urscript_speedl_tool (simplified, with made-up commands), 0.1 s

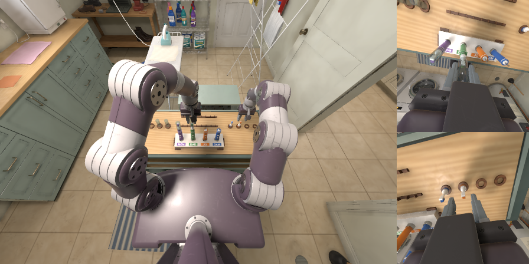R 300 745 529, -1 100 0, 100 1 0, 39. L -36 589 406, 0 100 -1, 100 0 0, 25. Base. Head 0 60. Camera 858, 0 87 50, 100 0 0

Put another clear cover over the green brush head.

right: speedl(in_tool([0.000, 0.000, 0.000, 0.00, 0.00, 0.00]), a=5)
right: rq_move(150)
left: speedl(in_tool([0.007, 0.000, 0.070, 0.00, 0.00, 0.00]), a=5)
left: rq_move(202)
set_base([0.000, 0.000, 0.00])
set_head([0.00, 0.00])
